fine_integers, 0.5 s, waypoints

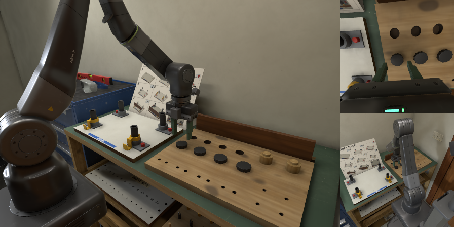R 500 -144 77, 0 0 -100, 5 -100 0, 56. Base. Camera -50 -575 443, 69 61 -37, 65 -76 -4
49960,-14353,7730,31401,737,-30,5567,0,0,0

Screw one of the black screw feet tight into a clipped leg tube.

50006,-14365,3643,31401,737,-53,1568,-2,-6,-1
